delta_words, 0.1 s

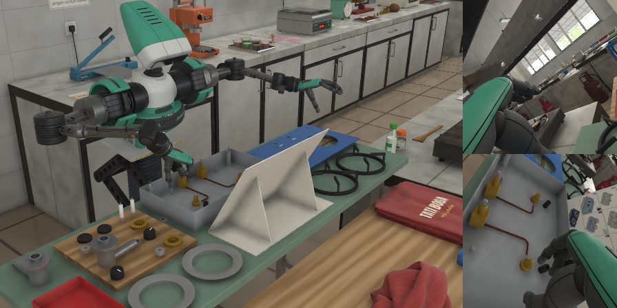R -171 758 1533, -1 100 0, 84 1 54, 29, tips 15 17 124, 15 77 125, 6 44 74, -10 40 66, -21 39 60. L 390 649 2036, 68 71 -19, -68 71 18, 96, tips 15 12 123, 21 -106 124, 4 -106 125, -13 -107 122, -28 -104 102. Base. Camera 872, 0 40 92, 100 0 0

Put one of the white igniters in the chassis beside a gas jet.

R left 31 up 5 near 13 cw 5 close 9t500506500i500495500m500500500r500500500l500501499 L right 0i500500500m500500500 B500500500
